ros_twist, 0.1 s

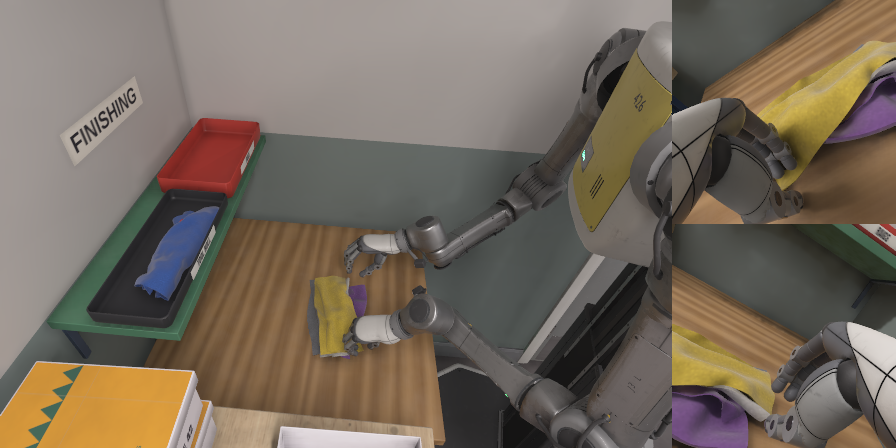R 516 -73 64, 35 18 -92, 92 13 37, 22, tips 15 32 134, 25 70 135, 7 70 135, -11 71 131. L 438 116 18, 10 -6 -99, -96 -25 -8, 21, tips 15 -31 134, 25 -69 136, 7 -69 136, -11 -69 131. Base. Camera 363 647 885, 22 -71 -66, -94 -33 4

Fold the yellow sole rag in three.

right_twist: {linear: {x: 0.000, y: 0.000, z: 0.000}, angular: {x: 0.00, y: 0.00, z: 0.00}}
right_gripper: {position: 0.023}
right_thumb: {thumb_x: 0.000, thumb_y: 0.000, thumb_z: 0.000}
right_index: {index_x: 0.000, index_y: 0.000, index_z: 0.000}
right_middle: {middle_x: 0.000, middle_y: 0.000, middle_z: 0.000}
right_ring: {ring_x: 0.000, ring_y: 0.000, ring_z: 0.000}
left_twist: {linear: {x: 0.000, y: 0.000, z: 0.000}, angular: {x: 0.00, y: 0.00, z: 0.00}}
left_gripper: {position: 0.009}
left_thumb: {thumb_x: 0.006, thumb_y: -0.061, thumb_z: -0.010}
left_index: {index_x: -0.005, index_y: 0.034, index_z: -0.006}
left_middle: {middle_x: 0.000, middle_y: 0.019, middle_z: -0.003}
left_ring: {ring_x: 0.000, ring_y: 0.000, ring_z: 0.000}
cmd_vel: {linear: {x: 0.000, y: 0.000}, angular: {z: 0.00}}
